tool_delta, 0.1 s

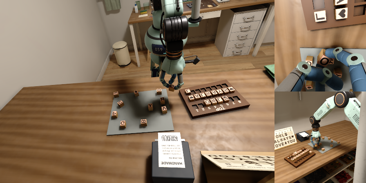R 87 444 489, -2 100 2, -51 1 -86, 30, tips 0 28 103, 18 9 147, -18 10 147. Camera 1356, -12 68 72, 98 17 0

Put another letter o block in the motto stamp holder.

R540471501501500546485t500500499i490498496m511499496
